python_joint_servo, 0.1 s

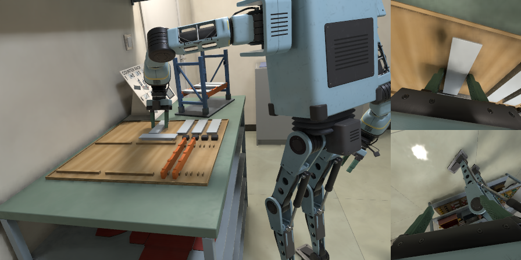R joints -17 8 28 53 64 -60 61, 27 -335 512, 17 52 -84, -77 60 22, 110. L joints 96 62 -121 82 -94 76 -19, 388 526 871, -26 22 -94, -65 -76 0, 54. Torso joints 513. Base. Camera -728 867 1271, 85 -40 -36, -46 -88 -10
right.servo_j([-0.288, 0.132, 0.491, 0.921, 1.110, -1.050, 1.062])
right.gripper.move(0.110)
left.servo_j([1.681, 1.083, -2.114, 1.427, -1.634, 1.321, -0.327])
left.gripper.move(0.054)
torso.move(0.513)
base.move(0.000, 0.000, 0.000)

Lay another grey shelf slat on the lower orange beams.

right.servo_j([-0.288, 0.132, 0.491, 0.923, 1.110, -1.051, 1.062])
left.servo_j([1.680, 1.087, -2.112, 1.426, -1.629, 1.316, -0.335])
